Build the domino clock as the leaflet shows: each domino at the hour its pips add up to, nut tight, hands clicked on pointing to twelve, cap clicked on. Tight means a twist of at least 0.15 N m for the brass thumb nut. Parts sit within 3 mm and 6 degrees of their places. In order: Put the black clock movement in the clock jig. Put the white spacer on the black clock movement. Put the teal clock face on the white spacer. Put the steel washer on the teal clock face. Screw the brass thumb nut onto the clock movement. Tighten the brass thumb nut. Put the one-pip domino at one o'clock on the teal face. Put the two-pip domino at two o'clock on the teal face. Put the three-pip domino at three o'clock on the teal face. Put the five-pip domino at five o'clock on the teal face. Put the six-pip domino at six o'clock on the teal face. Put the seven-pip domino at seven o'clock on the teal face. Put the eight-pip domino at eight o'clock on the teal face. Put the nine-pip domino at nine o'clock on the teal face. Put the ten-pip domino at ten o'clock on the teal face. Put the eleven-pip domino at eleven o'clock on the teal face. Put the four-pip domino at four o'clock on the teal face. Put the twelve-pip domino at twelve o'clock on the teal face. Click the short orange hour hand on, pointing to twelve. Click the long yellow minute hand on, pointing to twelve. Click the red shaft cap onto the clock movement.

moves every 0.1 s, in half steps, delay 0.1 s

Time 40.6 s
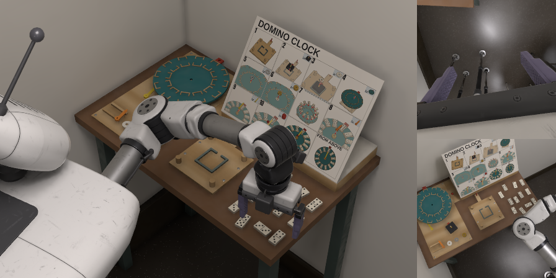C545 R527793480500600500588500453110e467769536

hold
B504502500
B514506500
B527512500
B541518500
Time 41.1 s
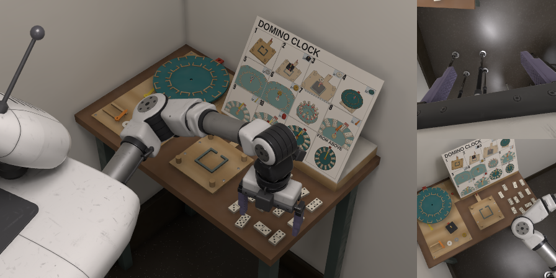C545 R527792482500600500588500453110e467769538

B551524500
B557527501
B559527501
B557525501
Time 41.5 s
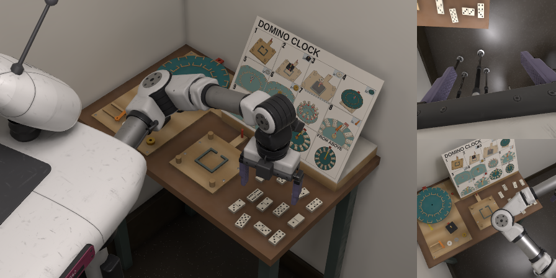C545 R528793506500600500588500453110e468769558

B551523500
B541519500
B529513500
B515507500
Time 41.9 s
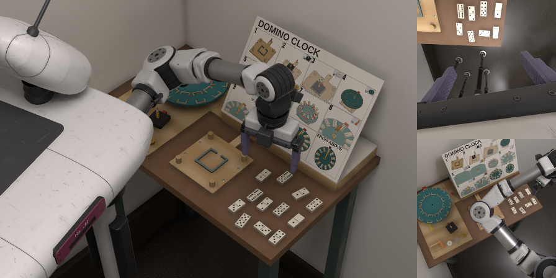C545 R530793528500600499588500453110e469769581

hold
hold
hold
hold
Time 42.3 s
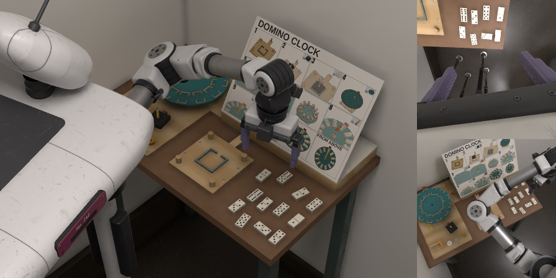C545 R530792529500600500588500453110e470769586

hold
hold
R488508517500500500461e473492512
R474516536e442478523
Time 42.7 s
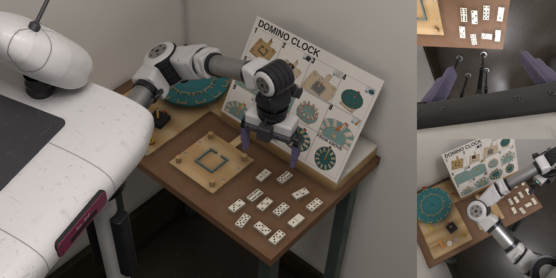C545 R530793529500600500588500453110e470769586

R455526561500502500500e403464534
R445532575e380456533
R439538586e368456527
R436540589e376484521
